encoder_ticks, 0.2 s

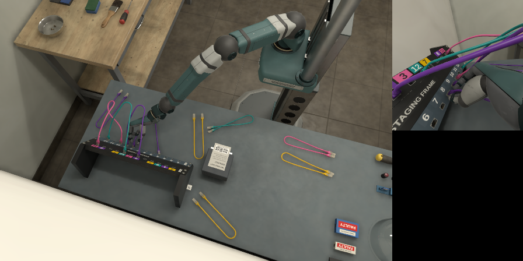R joints -46 73 57 -14 67, 613 631 913, 2 82 -57, 100 -2 1, 5, tips 15 32 124, 16 61 125, 7 43 69. Torso joints 674. Base. Camera 149 935 2090, 16 -34 -93, -95 -30 -5
1522,2879,2701,1894,2809,5,15,32,124,16,61,125,7,43,69,674,0,0,2048

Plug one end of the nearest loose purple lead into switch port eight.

1522,2880,2698,1895,2809,14,15,27,125,15,70,125,7,42,74,674,0,0,2048
